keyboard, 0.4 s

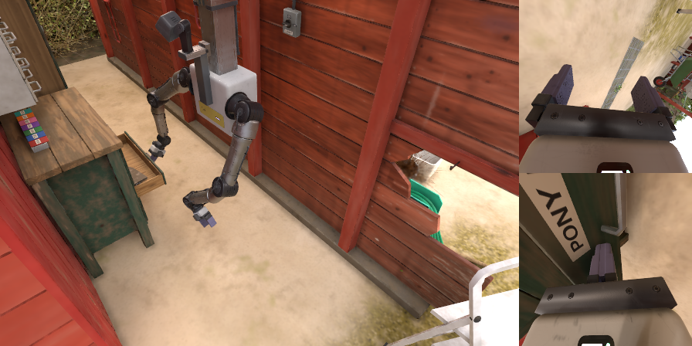R -760 1407 1707, -53 73 -44, 56 69 46, 0. L -306 1429 1164, 52 75 -40, 54 -66 -52, 94. Base. Camera 1830, -1 67 74, 100 2 0

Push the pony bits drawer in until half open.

R> a23 s19
